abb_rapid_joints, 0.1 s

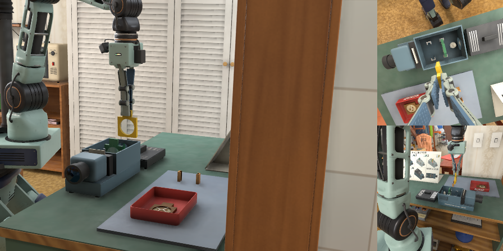R joints 32 11 -5 94 1 75 -17, 393 -269 218, 1 0 -100, 35 94 0, 7. Torso joints 232. Camera 514 -1510 436, 4 98 -21, 100 -4 3
MoveAbsJ [32.3,11.0,-5.2,93.7,1.4,74.9,-17.1], vmax, fine, tool0;
g_MoveTo 6.7;
Set_torso [231.5];

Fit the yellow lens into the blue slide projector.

MoveAbsJ [33.6,5.9,-6.5,101.2,0.6,72.9,-19.0], vmax, fine, tool0;
g_MoveTo 0.0;
